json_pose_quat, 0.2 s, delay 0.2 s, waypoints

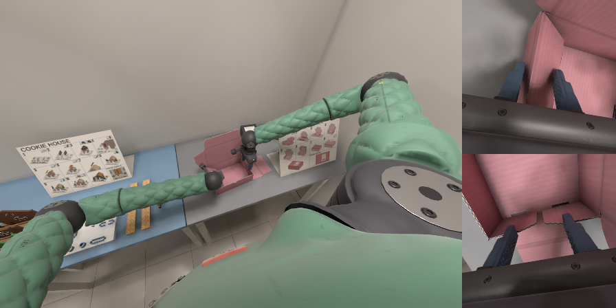R 555 -387 81, 1 0 -100, 100 -7 1, 65. L 575 -175 61, 54 -18 -82, -8 -98 17, 40. Base. Head -29 50. Camera 126 -41 829, 56 -31 -77, -49 -87 0
{"right": {"position": [0.555, -0.387, 0.081], "rotation": [0.004, 0.731, 0.683, 0.004], "gripper": 0.065}, "left": {"position": [0.575, -0.175, 0.061], "rotation": [0.092, 0.955, -0.013, 0.282], "gripper": 0.040}, "base": [0.000, 0.000, 0.000], "head": [-0.507, 0.874]}

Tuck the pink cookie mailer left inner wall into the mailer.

{"right": {"position": [0.554, -0.388, 0.070], "rotation": [-0.001, 0.731, 0.683, 0.000], "gripper": 0.068}, "left": {"position": [0.575, -0.171, 0.039], "rotation": [0.012, 0.958, -0.036, 0.284], "gripper": 0.021}}
